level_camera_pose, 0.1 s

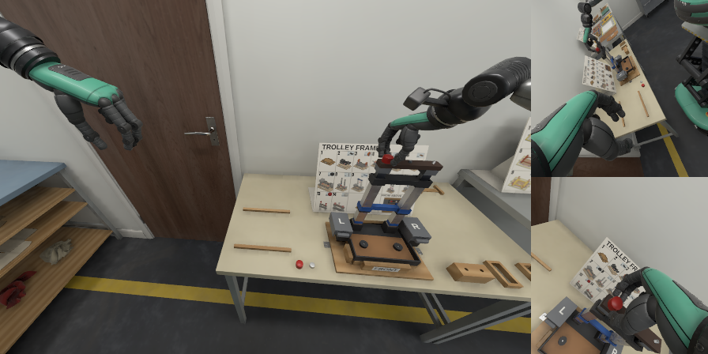R 330 252 402, 0 100 -1, -7 1 100, 24, tips 15 28 124, 24 68 125, 7 65 125, -10 40 64, -21 39 58. L -300 162 319, 0 100 0, -100 0 -8, 38, tips 15 -20 125, 24 -73 125, 7 -74 126, -10 -40 66, -21 -39 60. Base. Head 5 35. Camera 1373, 0 62 78, 100 1 0
R582563351500600499493501600024t500500500i500500500m500500500r500500500l500500500 L425541330500600500400500492038t500500500i500500500m500500500r500500500l500500500 B500500500 E500500

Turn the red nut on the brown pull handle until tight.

R583563351499600499445500584027t500498500i500501500m500504500l501500499 L425540330t500501500r500500499
